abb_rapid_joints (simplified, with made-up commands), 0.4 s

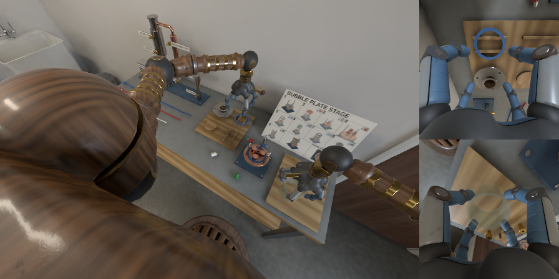R joints 47 75 -106 125 68 -87 86, 510 -132 901, 0 -1 -100, 100 -10 0, 93, tips 0 -57 178, 56 0 178, 0 56 178, -56 0 178. L joints 47 80 -94 81 81 -85 84, 776 333 948, 0 0 -100, -65 -76 0, 118, tips 0 69 179, 68 0 179, 0 -69 179, -68 0 179. Torso joints 377. Camera 95 45 1611, 45 35 -82, 61 -79 0
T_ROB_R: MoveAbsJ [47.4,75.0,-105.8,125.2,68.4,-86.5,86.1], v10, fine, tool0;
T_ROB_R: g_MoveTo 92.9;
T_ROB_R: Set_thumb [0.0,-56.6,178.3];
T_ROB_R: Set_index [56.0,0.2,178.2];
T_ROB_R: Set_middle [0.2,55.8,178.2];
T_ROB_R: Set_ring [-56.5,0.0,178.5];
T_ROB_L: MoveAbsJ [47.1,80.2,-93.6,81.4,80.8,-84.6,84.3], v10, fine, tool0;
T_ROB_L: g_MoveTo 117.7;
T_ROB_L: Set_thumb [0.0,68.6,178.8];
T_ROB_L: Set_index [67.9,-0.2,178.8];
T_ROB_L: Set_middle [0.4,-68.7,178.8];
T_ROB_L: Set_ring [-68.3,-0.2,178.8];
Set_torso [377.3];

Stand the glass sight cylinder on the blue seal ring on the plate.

T_ROB_R: MoveAbsJ [47.5,75.2,-105.4,125.6,68.8,-86.8,86.2], v10, fine, tool0;
T_ROB_R: g_MoveTo 77.9;
T_ROB_R: Set_thumb [0.0,-44.7,175.4];
T_ROB_R: Set_index [39.1,0.2,174.3];
T_ROB_R: Set_middle [0.2,38.9,174.4];
T_ROB_R: Set_ring [-39.3,-0.1,173.8];
T_ROB_L: g_MoveTo 118.0;
T_ROB_L: Set_thumb [0.0,68.4,178.8];
T_ROB_L: Set_index [67.6,-0.3,178.9];
T_ROB_L: Set_middle [0.4,-69.0,178.8];
T_ROB_L: Set_ring [-68.4,0.3,178.7];
